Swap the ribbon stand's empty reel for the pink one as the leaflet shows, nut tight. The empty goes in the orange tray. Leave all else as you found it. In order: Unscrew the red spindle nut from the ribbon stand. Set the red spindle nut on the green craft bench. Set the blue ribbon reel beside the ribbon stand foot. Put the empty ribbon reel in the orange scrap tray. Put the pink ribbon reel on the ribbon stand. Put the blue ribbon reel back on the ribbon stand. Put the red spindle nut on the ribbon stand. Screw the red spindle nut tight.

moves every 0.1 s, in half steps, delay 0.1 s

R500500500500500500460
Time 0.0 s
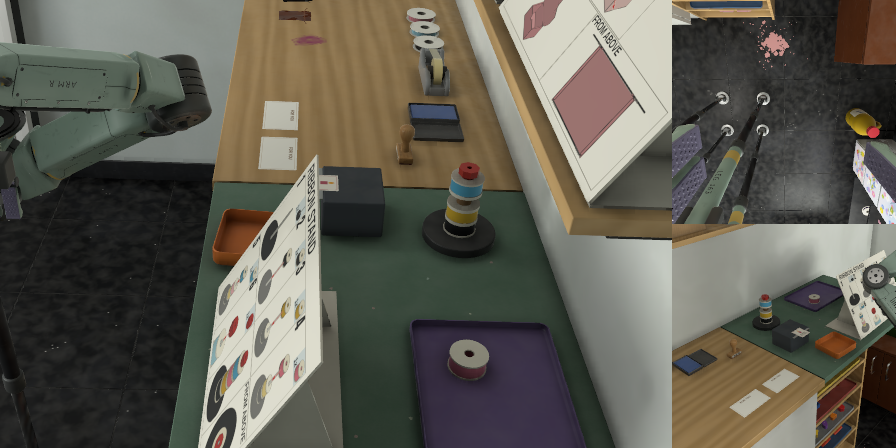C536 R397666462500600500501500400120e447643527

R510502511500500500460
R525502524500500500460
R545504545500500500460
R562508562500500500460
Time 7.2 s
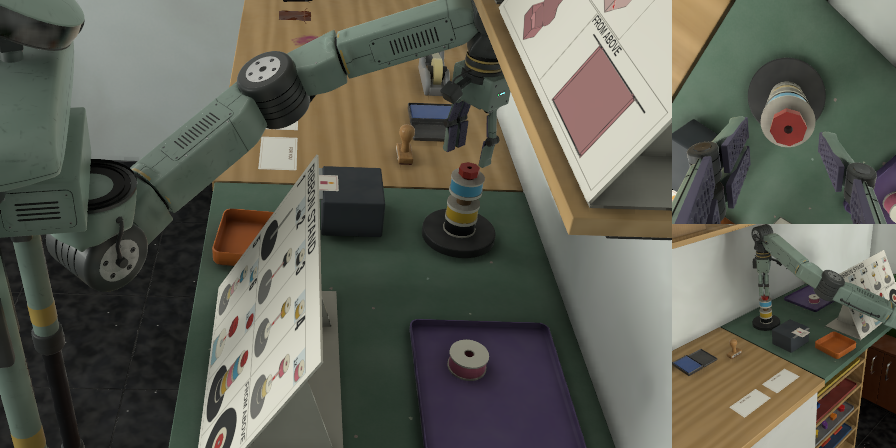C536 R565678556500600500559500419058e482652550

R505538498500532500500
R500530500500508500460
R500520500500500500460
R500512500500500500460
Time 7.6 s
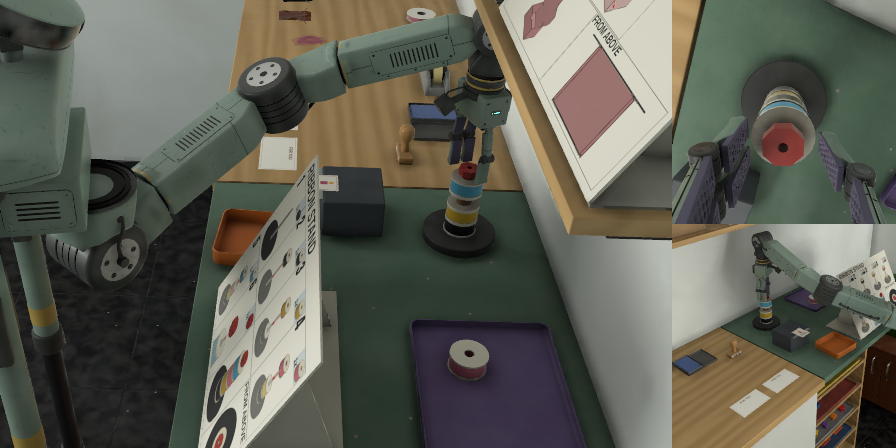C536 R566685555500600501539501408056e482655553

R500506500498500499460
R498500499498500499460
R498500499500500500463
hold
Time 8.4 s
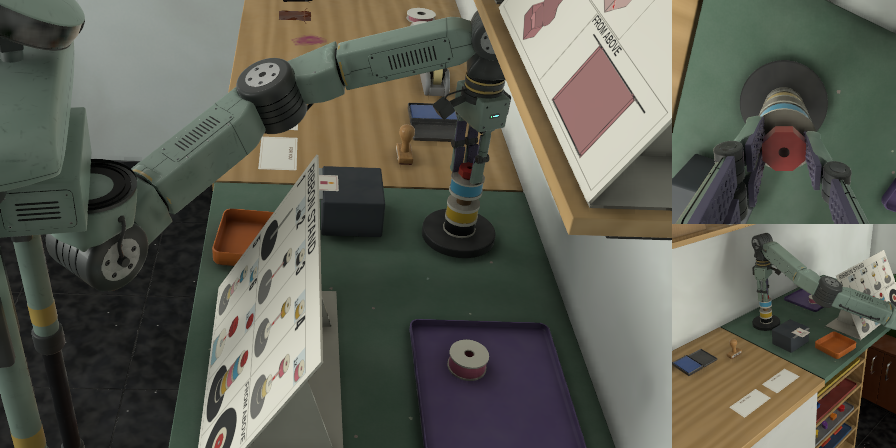C536 R566686556500600500543500410032e481656554

R501504498500388500500
R501504498499388502500
R501504498499386502500
R502504496500386500500
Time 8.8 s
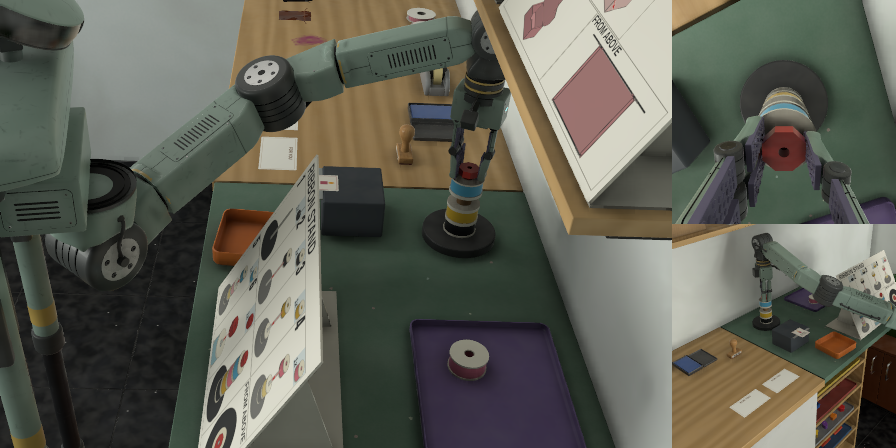C536 R566686556500600500596500471032e481655554

R502502496500386500500
R502502496500386500500
R503500497498386499500
R503500497498388499500
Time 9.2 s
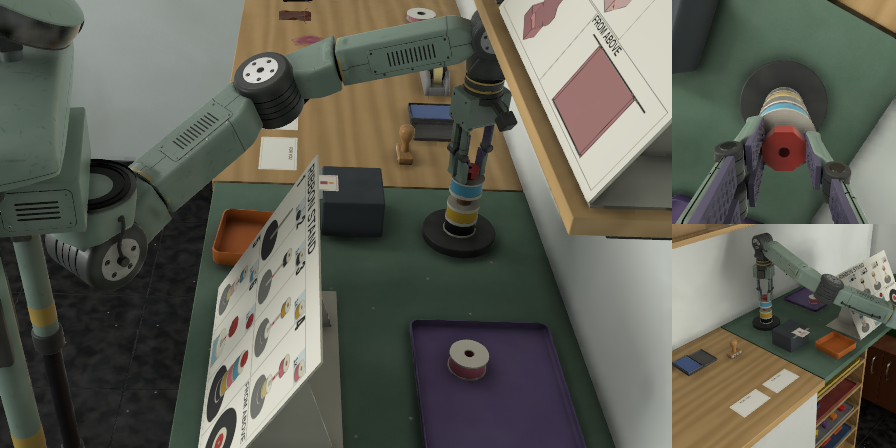C536 R566686556500600500585500552032e480654553

R503500497498384499500
R503500497498386499500
R505500498498386499500
R505500498500384500500
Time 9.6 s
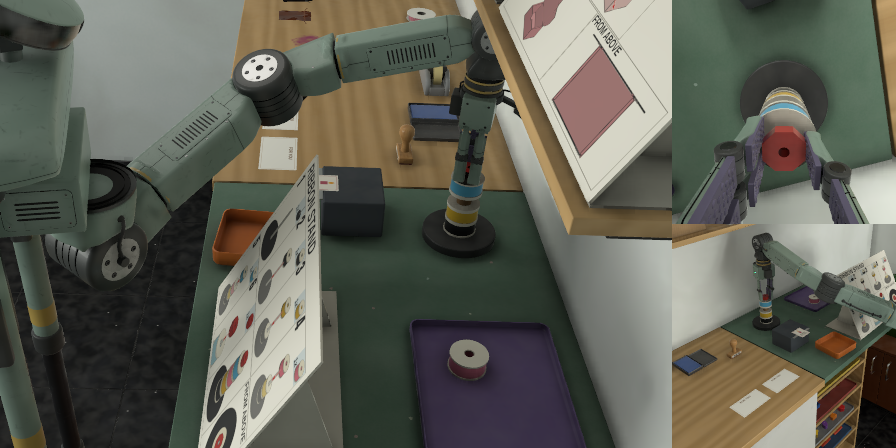C536 R566686556500600500517500599032e480652553

R504500500500386500500
R504500500501384498500
R504500500501384498500
R504500500501384498500
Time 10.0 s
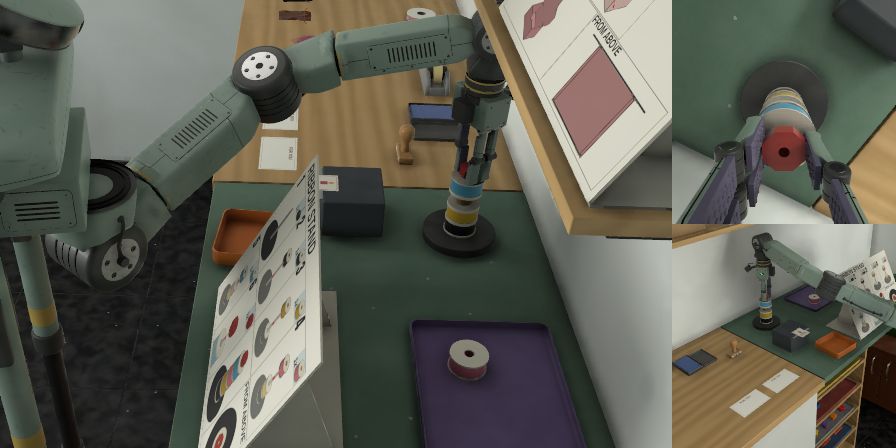C536 R566686555499600500437500578032e480650552

R504500502501386498500e494482493
R504500502501386498500
R504500502500386500500
R504500502500386500500
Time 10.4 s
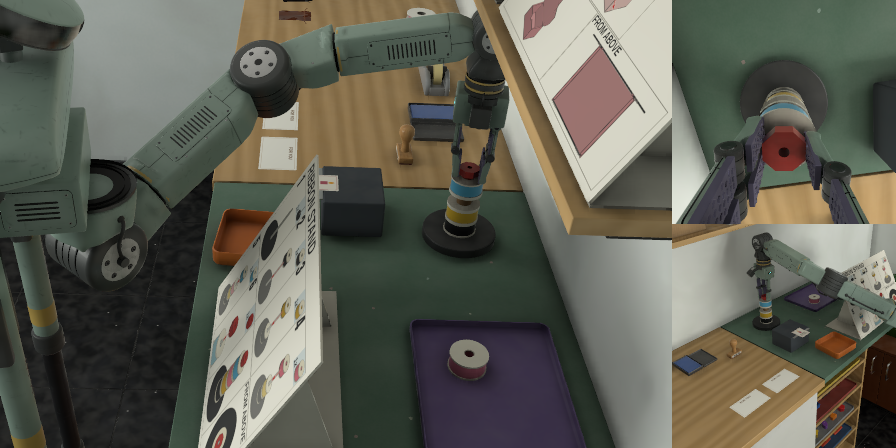C536 R566686555500600500400500503032e479647551

R502500501500386500500
R502500501500388500500e500502500
R501500503500388500500
R501500503500396500500
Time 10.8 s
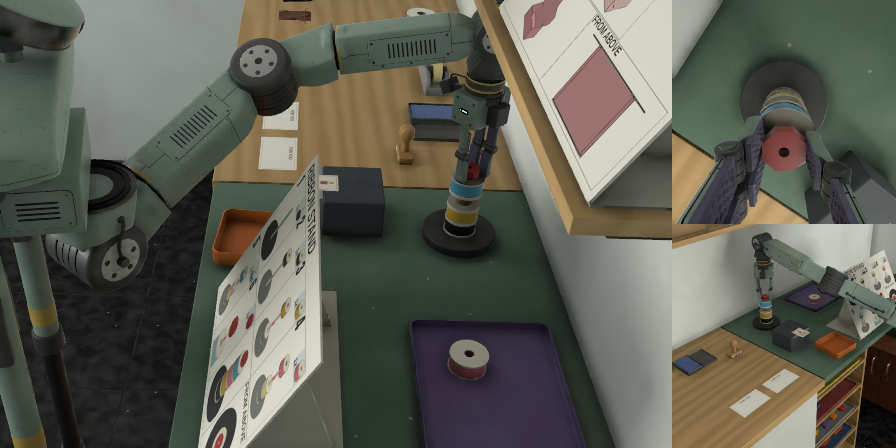C536 R566686555500600500431500427032e479646550

R500500500500432500500
R500500500
hold
hold
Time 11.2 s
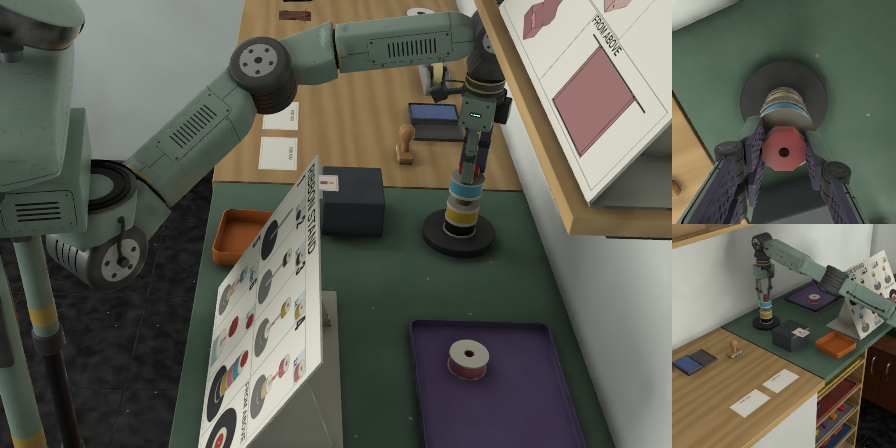C536 R566686555500600500465500406032e478645549

hold
hold
R499502502
hold
hold
R499502502500500500513
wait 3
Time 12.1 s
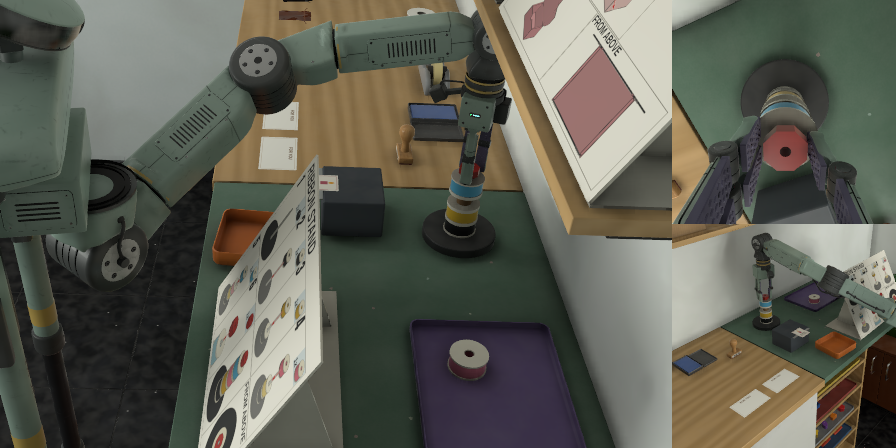C536 R566686556500600500465500406042e478645550

hold
hold
R501500498500526500500
R501500498500572500500
R500500500500604500500
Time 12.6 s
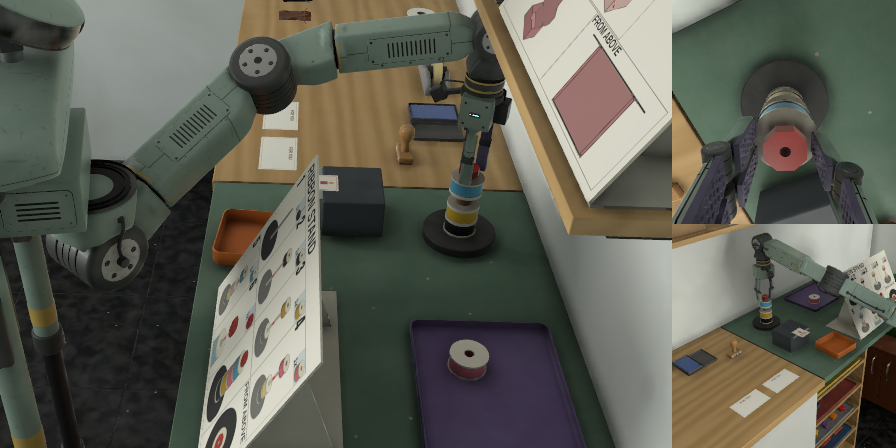C536 R566686556500600500458500409045e478646550

R499500502502614501500
R500500500500616500500
R501500498500618500500
R500500500500616500500
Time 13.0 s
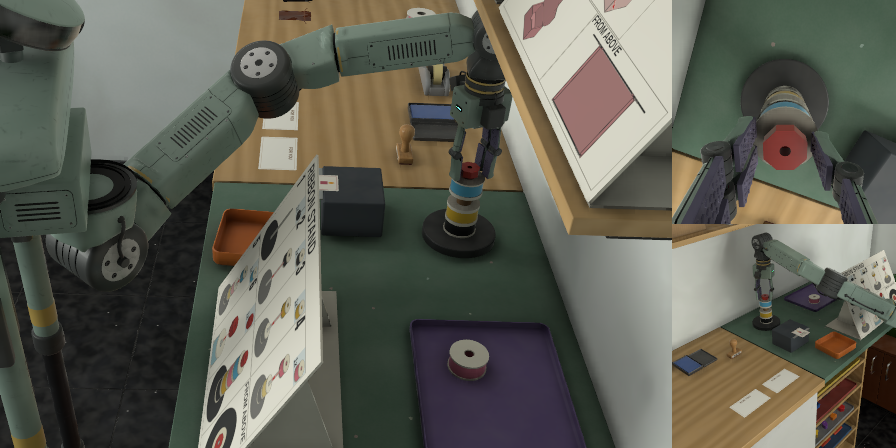C536 R566686555500600500405500469045e479648551

R500500500500618500500
R500500500501614498500
R500500500500616500500
R500500500500618500500
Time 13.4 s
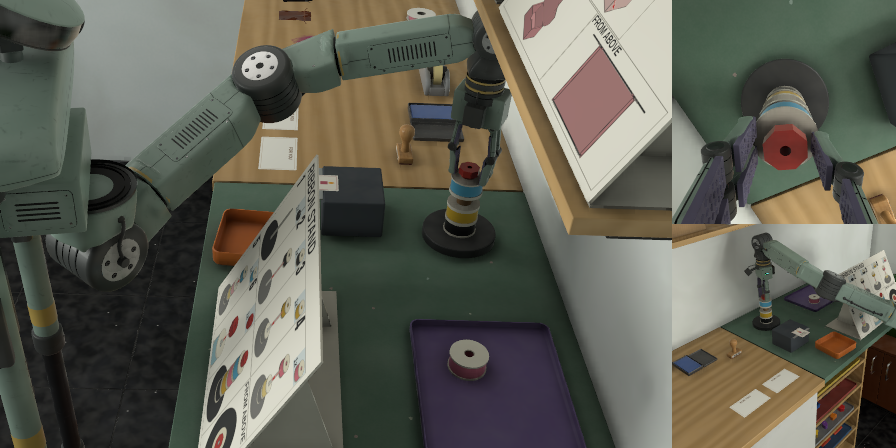C536 R566686555500600500415500552045e479650552

R500500500500618500500
R500500500500614500500
R500500500500616500500
R500502500500614500500
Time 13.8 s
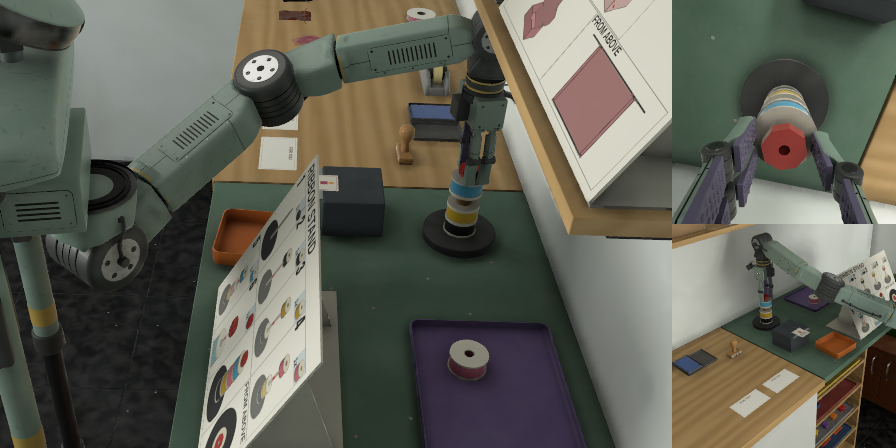C536 R566686555500600500486500599045e480652553

R500500500500616500500
R500500500500614500500
R500500500500614500500
R500500500500616500500
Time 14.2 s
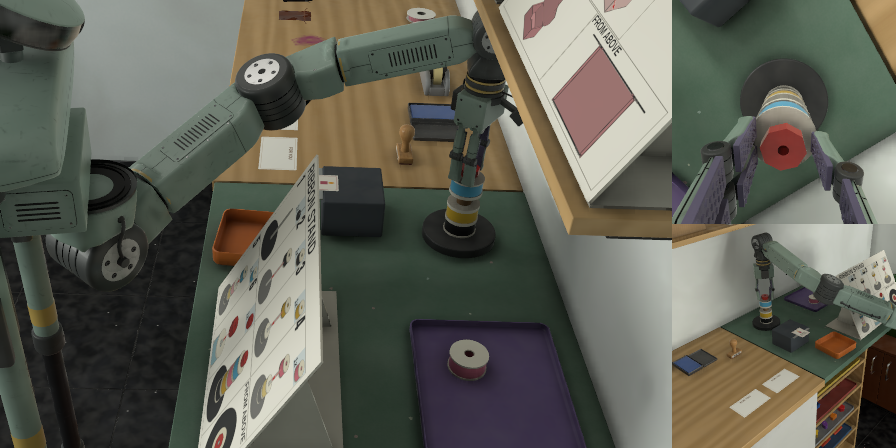C536 R566686555500600500566500575045e481654553

R500500500500614500500
R500500500500618500500
R500500500500614500500
R500500500500616500500
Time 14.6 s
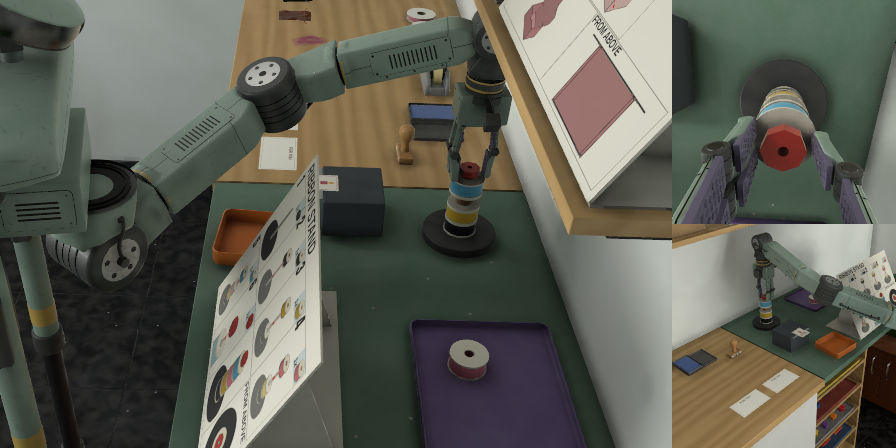C536 R566686556500600500600500497045e481656553

R500500500500616500500
R500500500500606500500
R500500500500586500500
R500500500500556500460
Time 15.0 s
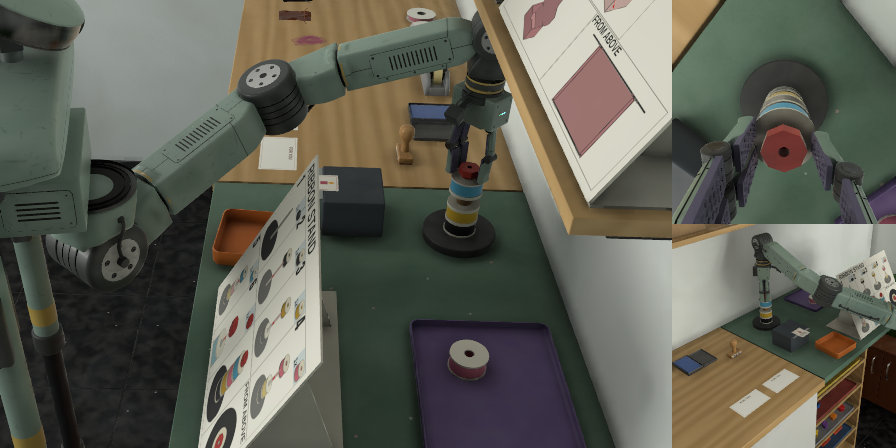C536 R566686556500600500564500424045e482657554

R500500500500526500460
R500500500500508500460
R500500500500502500462
hold
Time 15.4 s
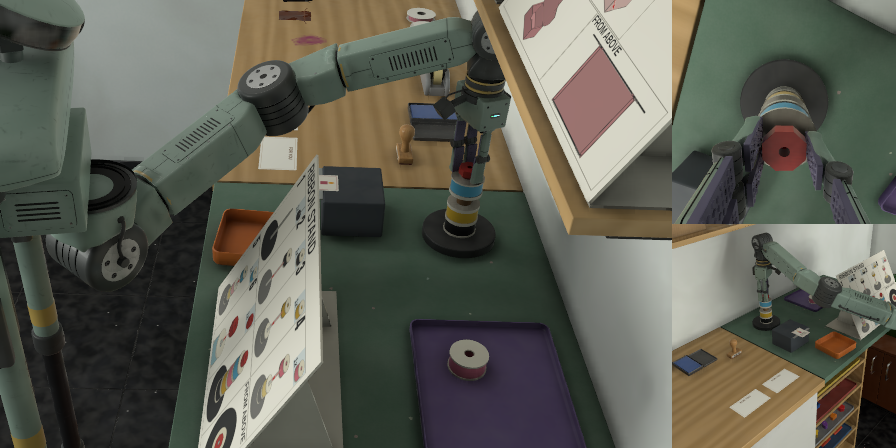C536 R566686556500600500542500409033e482657554

hold
hold
hold
R500500500500452500500
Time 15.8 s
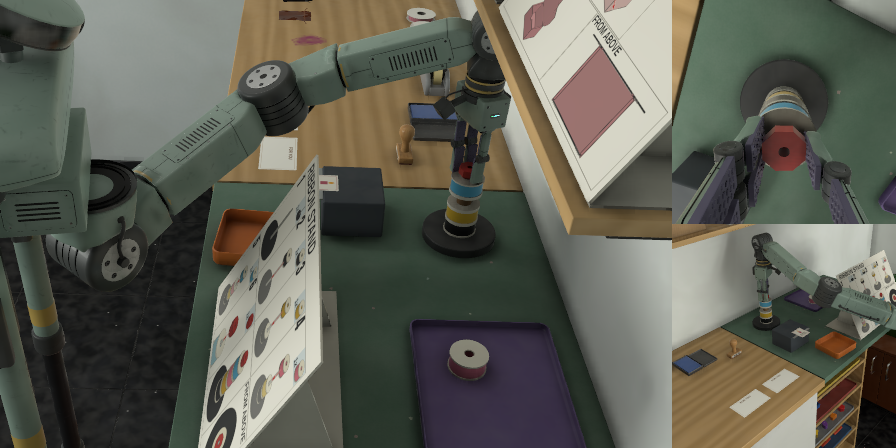C536 R566686556500600500541500409032e482657554

R500500500500404500500
R500500500500390500500
R500500500500388500500
R500500500500388500500
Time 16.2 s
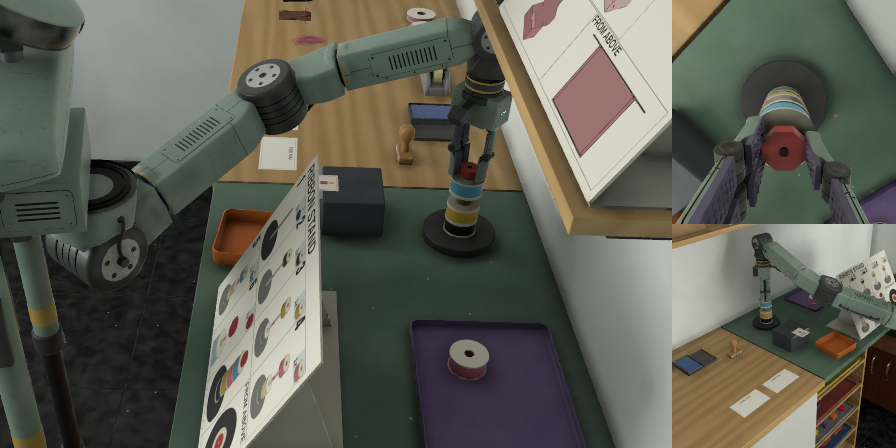C536 R566686556500600500583500445032e482656554

R501500498500386500500
R501500498500388500500
R501500498500388500500
R501500498500388500500
